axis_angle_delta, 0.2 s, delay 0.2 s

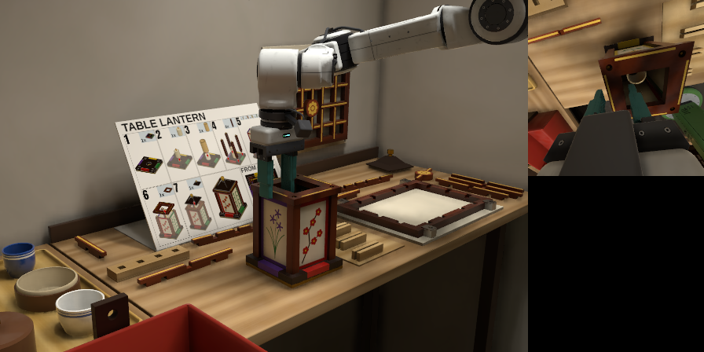R 619 361 179, 0 0 -100, -24 -97 0, 44. Base. Camera 10 1236 511, 57 -78 -28, -81 -59 0

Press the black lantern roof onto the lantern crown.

position: 0.6 -1.9 3.5; rotation: 0.26 -0.36 -0.89 1.2
base: 0.0 0.0 0.0
